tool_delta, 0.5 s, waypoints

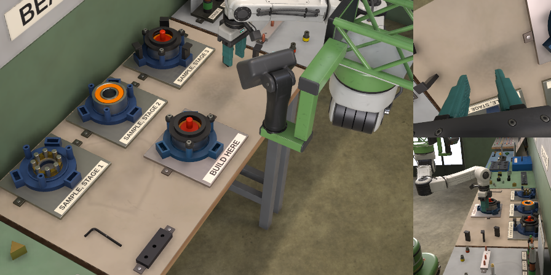R 85 1231 1463, 0 100 0, -68 0 -74, 42. Base. Camera 1364, 0 73 68, 100 0 0

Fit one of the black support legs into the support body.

R466345544500500464500
